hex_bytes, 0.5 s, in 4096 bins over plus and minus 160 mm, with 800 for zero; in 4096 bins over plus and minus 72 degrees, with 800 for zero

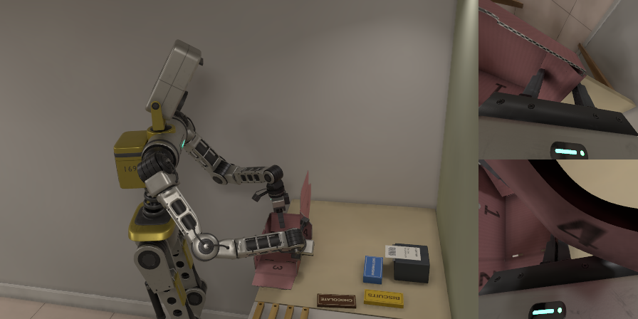R 155 1052 1582, 16 70 69, 97 3 -26, 2. L 103 1049 1803, 12 99 -1, -3 2 100, 52. Base. Camera 1897, -2 39 92, 100 6 0

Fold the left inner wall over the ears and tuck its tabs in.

800800800800800800FFF7C982D8ED7657D19BFF88800800800
